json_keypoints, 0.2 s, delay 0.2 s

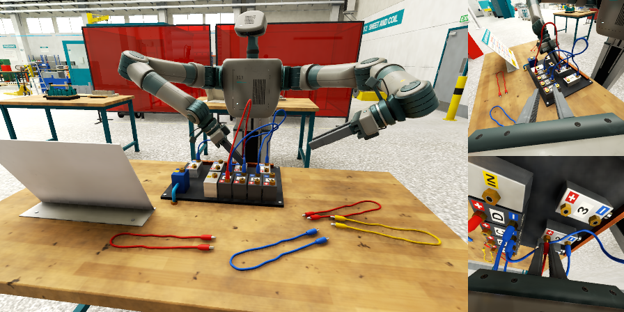R 512 -6 953, -14 62 -77, -97 -23 0, 13. L 704 236 1102, -31 -78 -54, -93 36 2, 34. Base. Camera 1429 88 1327, -93 -12 -36, -13 99 0
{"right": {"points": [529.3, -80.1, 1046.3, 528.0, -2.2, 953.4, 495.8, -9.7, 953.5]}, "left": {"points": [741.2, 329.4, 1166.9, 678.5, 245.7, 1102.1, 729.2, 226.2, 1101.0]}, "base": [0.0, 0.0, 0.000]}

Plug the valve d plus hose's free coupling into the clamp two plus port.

{"right": {"points": [528.6, -80.1, 1039.5, 521.0, -4.2, 946.3, 501.2, -8.8, 946.4]}, "left": {"points": [741.5, 329.4, 1166.5, 678.8, 245.7, 1101.8, 729.5, 226.2, 1100.7]}}
